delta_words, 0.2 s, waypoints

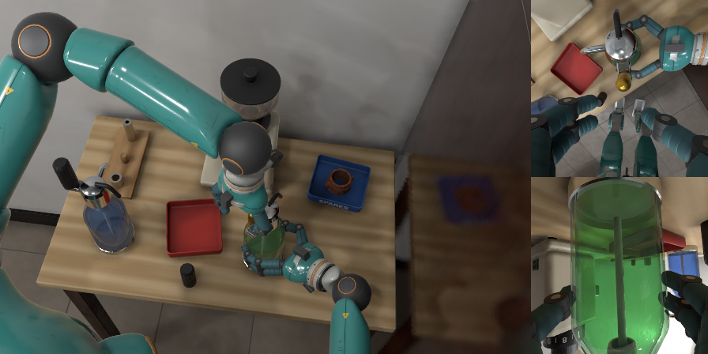R 43 1042 492, -67 38 64, -69 0 -72, 81, tips 0 -50 146, 12 49 147, -12 47 147. L -6 831 435, -2 100 8, 70 7 -71, 44, tips 0 31 145, 12 -30 147, -12 -30 147. Base. Camera 1142, 4 85 53, 100 -4 0

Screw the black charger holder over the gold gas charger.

R down 2 tipaway 0 close 15t500524498i500482499m500483499 L left 57 down 73 near 30 tipnear 1 ccw 6 open 1t500500500i500499500m500500500 B500500500
